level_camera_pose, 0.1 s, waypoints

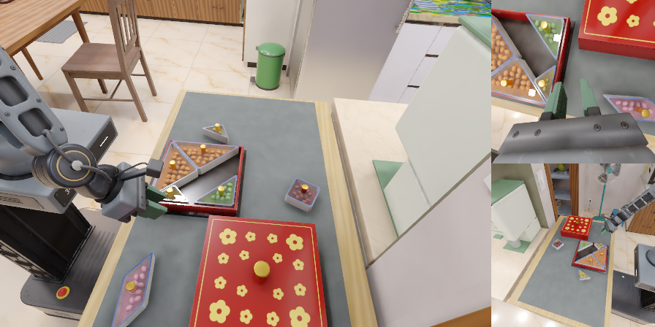R -165 483 302, 57 81 15, 27 -1 -96, 26. Camera 599, 4 75 66, 100 -5 0
R459621326557581515527499404026

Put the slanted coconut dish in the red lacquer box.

R457621314558581505509500400030
